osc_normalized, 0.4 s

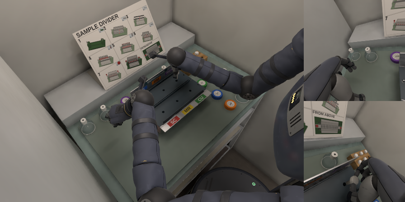R 501 -322 131, 0 0 -100, 9 -100 0, 10, tips 18 29 107, 18 63 108, 6 45 62, -10 43 56, -22 42 51. L 613 14 148, 4 -13 -99, -97 -26 0, 68, tips 15 -5 124, 24 -88 125, 6 -88 125, -10 -40 66, -21 -39 60. Base. Camera 294 348 836, 29 -53 -80, -91 -40 -6

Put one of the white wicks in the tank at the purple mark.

[0.000, -0.006, -0.060, 0.019, -0.005, -0.001, 1.00, 0.000, 0.000, 0.000, 0.000, 0.000, 0.000, 0.000, 0.000, 0.000, 0.000, 0.000, 0.000, 0.000, 0.000, 0.000, 0.000, 0.000, 0.000, 0.000, 0.000, 0.000, -0.41, 0.000, 0.000, 0.000, 0.000, 0.000, 0.000, 0.000, 0.000, 0.000, 0.000, 0.000, 0.000, 0.000, 0.000, 0.000, 0.000, 0.000, 0.000]
